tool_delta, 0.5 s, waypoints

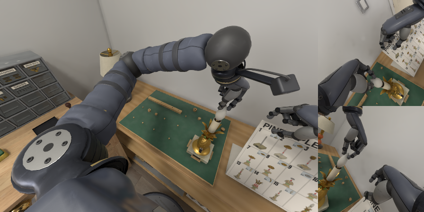R 357 284 206, -4 87 49, -7 -49 87, 17, tips 15 25 125, 15 69 125, 6 43 74, -10 40 66, -21 39 59. L 223 268 263, 1 100 1, -86 1 -52, 0, tips 6 -37 125, 24 -56 126, 7 -44 71, -10 -41 65, -21 -40 58. Base. Camera 613, 0 71 71, 100 0 0

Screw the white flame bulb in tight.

R500500500t500500500i500500500m500500499r500500500l500500500 L500499502500500500506t497506499i502494500m500500499r500500500l500500500 B500500500
